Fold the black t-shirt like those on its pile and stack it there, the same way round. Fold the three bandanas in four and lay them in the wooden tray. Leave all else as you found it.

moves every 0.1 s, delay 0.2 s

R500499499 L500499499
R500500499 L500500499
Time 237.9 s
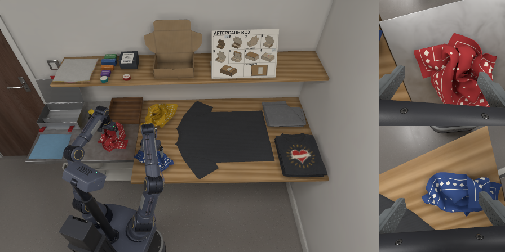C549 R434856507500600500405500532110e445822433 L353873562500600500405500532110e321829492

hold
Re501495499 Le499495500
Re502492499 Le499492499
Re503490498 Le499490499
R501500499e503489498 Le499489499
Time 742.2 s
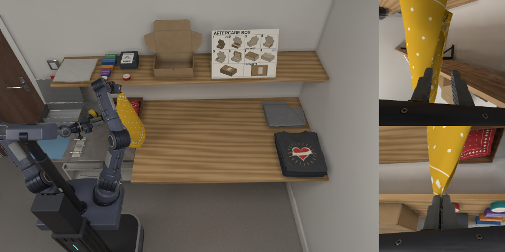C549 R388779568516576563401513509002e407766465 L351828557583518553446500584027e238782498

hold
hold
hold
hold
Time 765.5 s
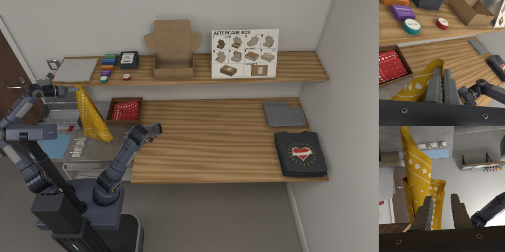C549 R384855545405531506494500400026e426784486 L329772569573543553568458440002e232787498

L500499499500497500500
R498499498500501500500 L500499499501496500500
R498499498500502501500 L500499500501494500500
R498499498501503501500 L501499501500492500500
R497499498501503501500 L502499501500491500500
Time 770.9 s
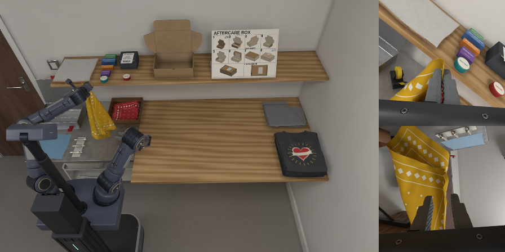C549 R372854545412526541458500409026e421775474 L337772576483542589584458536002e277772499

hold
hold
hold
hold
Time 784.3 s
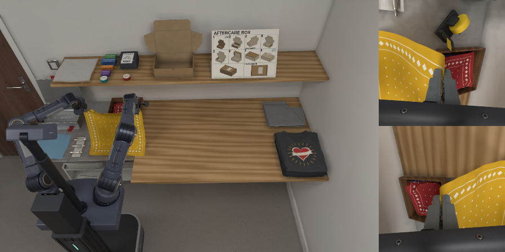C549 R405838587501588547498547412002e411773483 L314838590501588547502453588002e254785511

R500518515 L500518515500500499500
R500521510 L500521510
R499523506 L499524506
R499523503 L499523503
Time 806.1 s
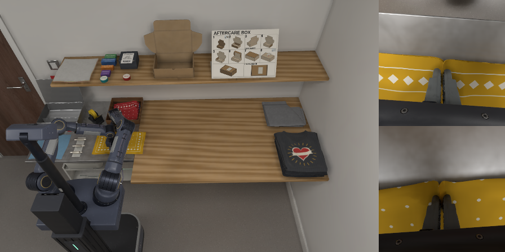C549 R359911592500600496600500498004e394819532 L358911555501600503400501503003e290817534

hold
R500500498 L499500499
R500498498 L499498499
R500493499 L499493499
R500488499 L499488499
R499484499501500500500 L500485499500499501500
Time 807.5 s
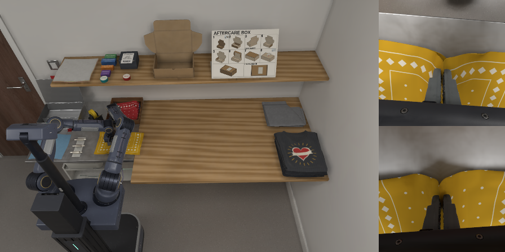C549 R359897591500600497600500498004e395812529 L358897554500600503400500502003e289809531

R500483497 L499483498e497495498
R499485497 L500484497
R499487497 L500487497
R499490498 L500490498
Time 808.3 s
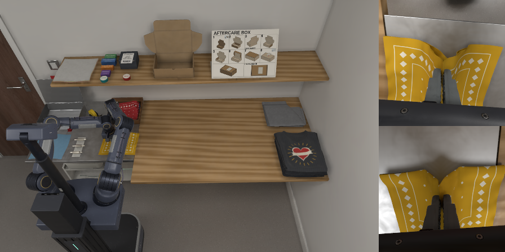C549 R359886590500600497600500498004e396806526 L358886553500600503400500502003e287804528

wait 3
R500497499 L500496498
R500494499 L500493498
R499489498 L500489498
R499485498 L500486498501500500500
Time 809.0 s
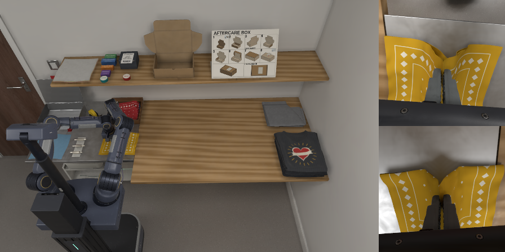C549 R359886590500600497600500498004e396806526 L358886553500600503400500502003e287804528

R499481497 L500481497
R499479496 L500479496
R499478497 L500479496
R499478497 L499478496
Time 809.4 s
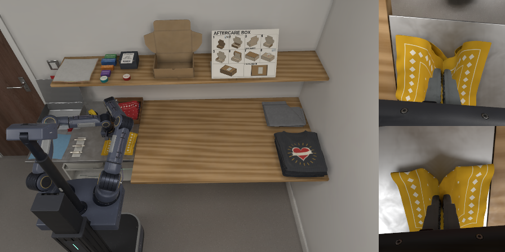C549 R359880590500600497600500498004e396803524 L358880553500600504400500502003e286801527

R499479496 L498478496e496494497
R500478496500501500500 L498478495500501500500
R501477496500503500500 L497478495500504500500
R502477495500506501500 L496477494500507501500
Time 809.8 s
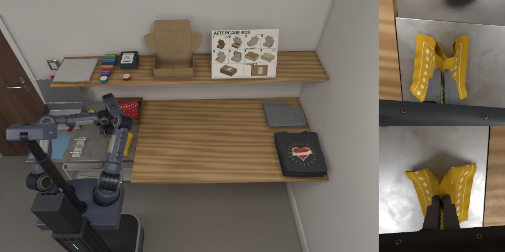C549 R359871588500600497600500498004e396799522 L358871551500600504400500502003e285797524

R503476495500508502500 L495476494500508502500
R505477494500509502500 L494477494500508502500
R506480495500508502500 L493480496500508502500
R506484495500508501500 L493484497500509502500
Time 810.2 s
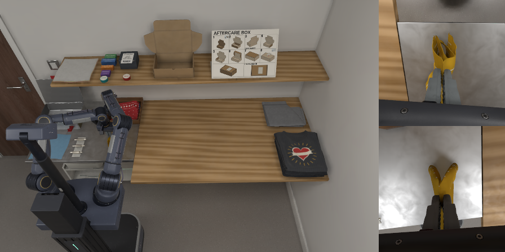C549 R360862587498600497599501490004e396795519 L357862550499600504401498510003e284793522

R506488495501510502500 L494488499501510502500
R506491495502512503500 L493491500502511503500
R506492496502513503500 L493492502502512503500e497502501
R506492496501513503500 L493493503502513503500
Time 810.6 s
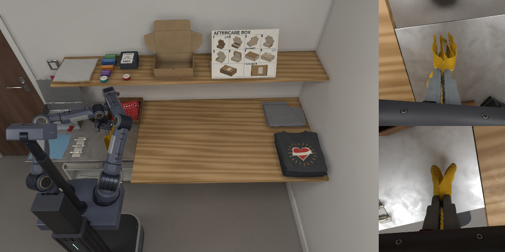C549 R362855585495600498597504477004e399791515 L354854549497600505403496523003e282791520

R506493496501512503500 L492494503501512503500
R507494495502512503500 L491494503502512503500
R507495495502513503500 L491494504502513503500
R507494495501513503500 L492494504502513503500
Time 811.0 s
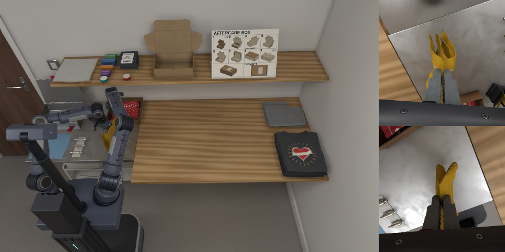C549 R365852584491600501591509459004e402788511 L351852550494599508409491541003e281791520

R507495496501512503500 L492495504502512503500
R507495496502512502500 L492496504502512503500
R506495496502512502500 L492496504502512503500
R506496496502513503500 L492496505502513503500
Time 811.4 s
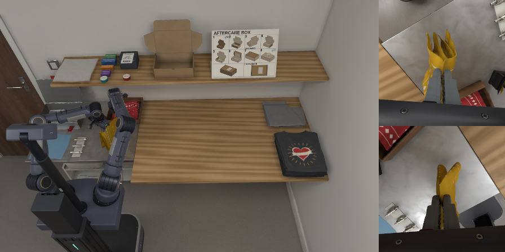C549 R368850582487599506581514443004e406785506 L348850553491599513419486556003e279790519

R505497496502513503500 L492496505501513503500
R505496496502513503500 L493497505502512503500
R504496496502512502500 L493497505503512502500e494502502
R504497495503512502500 L494497504503512502500
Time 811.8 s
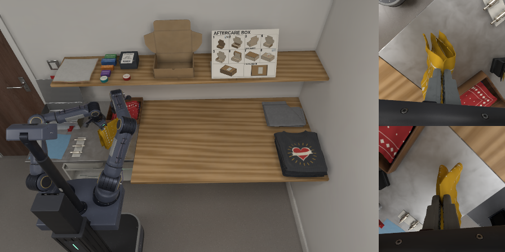C549 R371848581485598511569519430004e408782501 L345848555490598516431481570003e277789519

R503497495504513501500 L494497505504513502500
R504496495504513501500 L495497506504513501500
R503496495504512501500 L495497506504512501500
R503497495504512501500 L496497507504512501500
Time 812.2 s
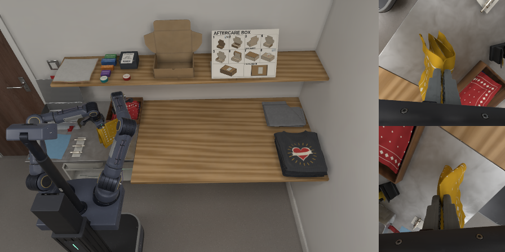C549 R373847579485597519554524419004e409778495 L343847558491597523446476580003e274789519

R503497494504512501500 L496497508504512502500
R503497494504513502500 L496497509504512502500
R503497494503512502500 L497497509504512501500
R502497494503512501500 L497498509503512501500
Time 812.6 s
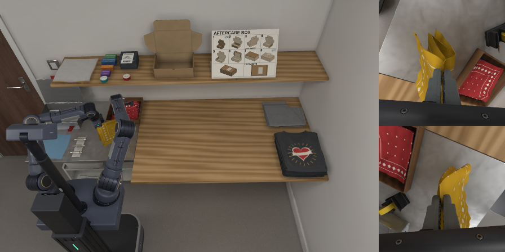C549 R374846577487596527539530413004e409775489 L341846561494595530462470587003e271788518

R501498494504513501500 L497498510504513501500
R501498494504512501500 L497498510504512501500e492505503
R501498493504512501500 L498497510504512501500
R501498493503512501500 L498498511504512502500
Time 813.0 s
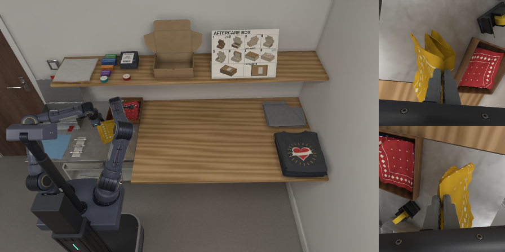C549 R376846575491594534521535409004e408772484 L340846566498594535479465591003e268789518

R501498494503511501500 L498499510504511501500
R500499495503509502500 L499499508503509501500
R500499496502507501500 L499499505502507501500
R500499497501505500500 L500499503502505501500
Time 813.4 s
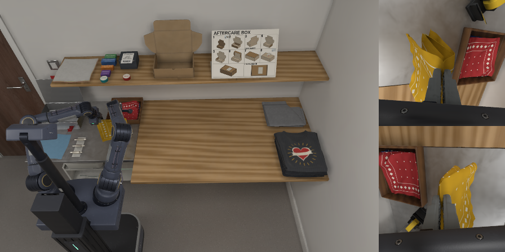C549 R376845573495592540505540408004e406770479 L339845570503592540495460591003e265790519

hold
L499499500
hold
hold
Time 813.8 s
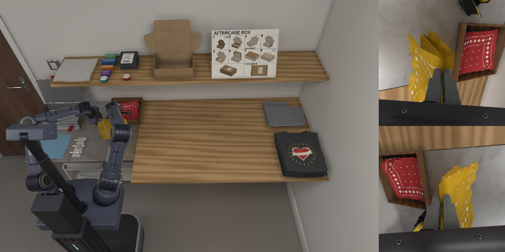C549 R376845572498591542498542409004e406769478 L340845572505591542502458591003e264791519

hold
hold
L500499499
hold
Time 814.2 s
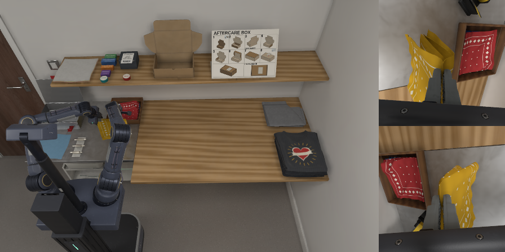C549 R376845572498591542498542409004e406769478 L339845573505591542502458591003e264791519

hold
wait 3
B507500500
B521500499
B537500498
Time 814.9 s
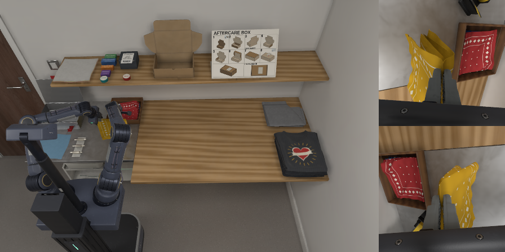C549 R376845572498591542498542409004e406769478 L339845573505591542502458591003e264791519

B546500498
B549500498
B541500498
B528500499
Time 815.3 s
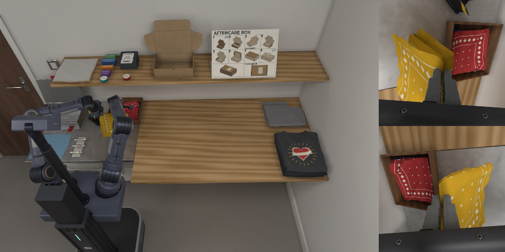C549 R377845588498591542498541409004e406769492 L340845589505591542503458591003e265791533

B513500500
hold
hold
hold
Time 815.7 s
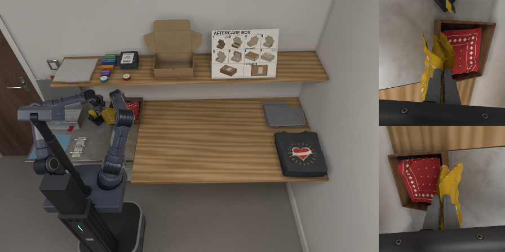C549 R378845598498591542497541409004e407769503 L341845599505591542503458591003e265790545

hold
R500500500
hold
hold
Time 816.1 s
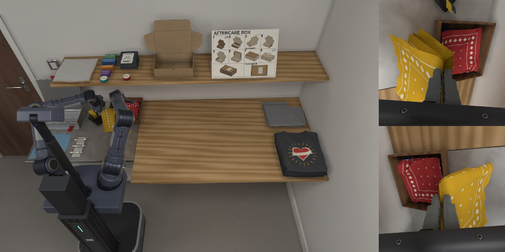C549 R378845598498591542497542409004e407769503 L341845599505591542503458591003e265791545

hold
hold
hold
hold
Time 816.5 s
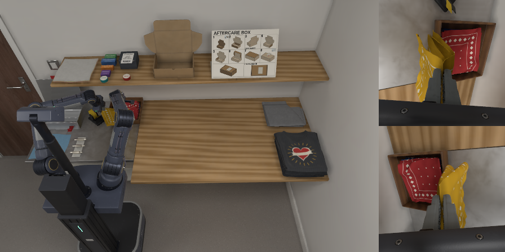C549 R378845598498591542497542409004e407769503 L341845599505591542503458591003e265791545

R499498502502500500500 L499499502502500500500
R499497505504500500500 L499498505504500500500
R499496510507500500500 L499497509507500500500
R499494514510500500500 L499496513509500500500
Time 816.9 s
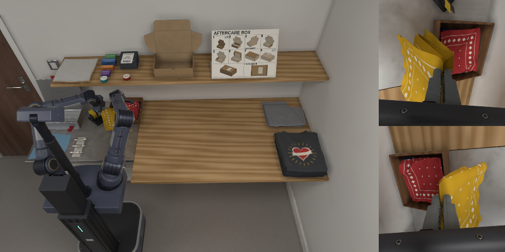C549 R378845599498590543498543410004e407769503 L341845600505590544503456590003e265791545

R498493518512500500500 L499495518512500500500
R498493521514500500500 L498495522514500500500
R498493523515500500500 L498496523515500500500
R498494523516500500500 L498497523515500500500
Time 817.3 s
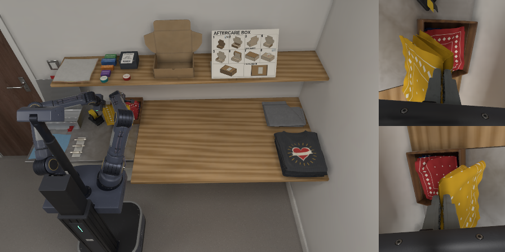C549 R378843605498583556498556417004e406769503 L341844606505583556503444583003e265790544

R499496523515500500500 L499498523514500500500e501504504
R498497523514500500500 L499498524513500500500e502506506
R498498523512500500500 L498499524512500500500e503506506
R499498523511500500500 L499499524511500499500
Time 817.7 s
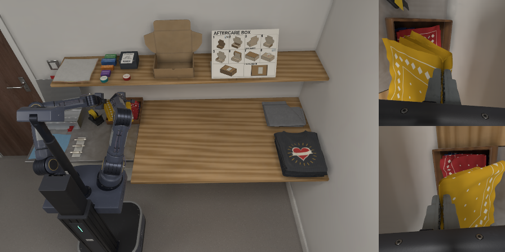C549 R377841616499569572498572431004e404769506 L341843617505569572502428569003e266790545

R500498524511500500500 L499500525511500499500
R500498525511501500500 L499500525511500500500
R499498525510500500500 L499501525510500500500
R499499525510500500500 L499501525510500500500
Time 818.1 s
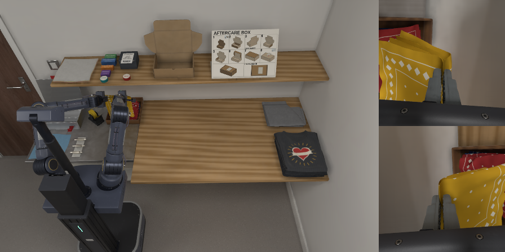C549 R377841627499557582499582443004e399769512 L340843628506557582501418557003e267792547

R500499525511500500500 L500501525511500500500
R499498525511500500500 L500501525511500500500e506515511
R499497525511500501500 L499501525510500500500e505517511
R499497525510500501500 L498500525509500500500
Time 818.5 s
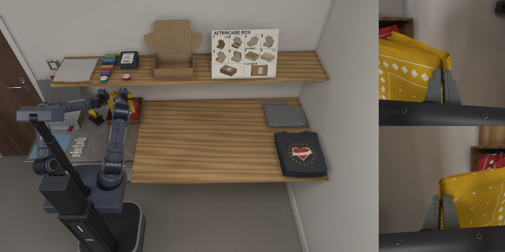C549 R377841638499544590499590456004e399774520 L341844639506544590501410544003e270796550

R499498524507500500500 L499501525507500500500
R499498525505500500500 L499501525505500500500
R499499525504500500500 L498501525504500500500
R499500524504500500500 L498501525504500500500
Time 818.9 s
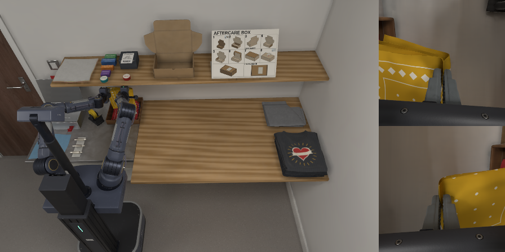C549 R377841649499534594499594466004e404782529 L341845651506534594501406534003e273803555

R499500524503500500500 L498502525503500500500
R499501524503500500500 L499502525503500500500
R499500524503500499500 L499502525503500500500
R499501524503500499500 L499502524504500500500e511521508
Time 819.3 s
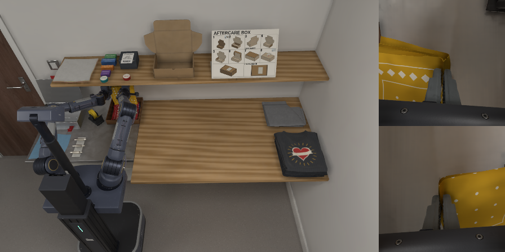C549 R377842660499529596499596470004e403788537 L341846662506530595501405530003e277808558

R498500521503500500500 L498502521
R498500517503500500500 L498502518502500499500
R499499512 L499500513502500500500
R499500508502500500500 L499500508502500500500
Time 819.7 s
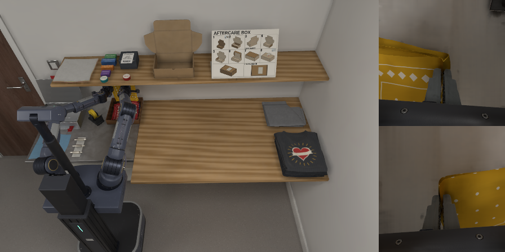C549 R377842670499526597500597474004e400795544 L341847673506526596501404526003e282816561

R499499503
R500499500
hold
hold
